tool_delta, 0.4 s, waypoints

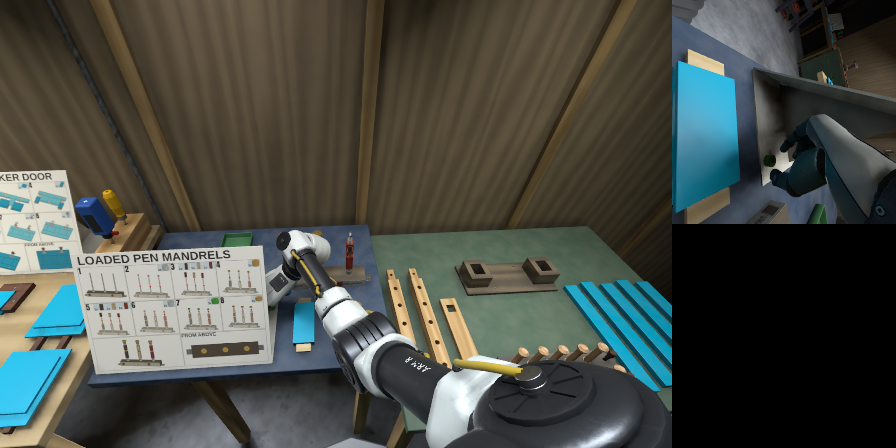R -182 724 483, -33 90 29, -67 0 -74, 16, tips 15 25 124, 15 68 126, 7 44 75, -10 40 66, -21 39 60. Base. Head -33 41. Camera 1557, 0 66 75, 100 0 0

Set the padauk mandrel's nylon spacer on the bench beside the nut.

R507499514500500500501t500500500i500499500m500500500r500500500l500500500 B500500500 E501500
